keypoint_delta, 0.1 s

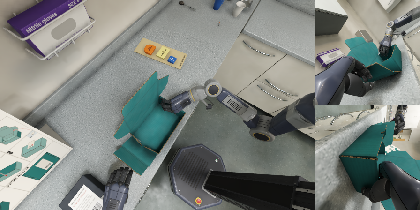R 86 652 293, -60 68 41, -57 0 -82, 5, tips 15 36 124, 21 55 126, 4 56 125, -12 57 121, -28 52 110. L -73 613 -28, 16 74 66, -17 68 -72, 6, tips 15 -36 124, 21 -57 125, 4 -57 125, -12 -58 121, -27 -60 110. Base. Camera 694, 6 91 40, 100 -6 0

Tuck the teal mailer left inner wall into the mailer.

R500501500497501495502501504t502515495i499492497m500496498r500500500l501498499 L501499501499504497500498503t500500500i500500500m500499499r500500500l500500500 B500500500
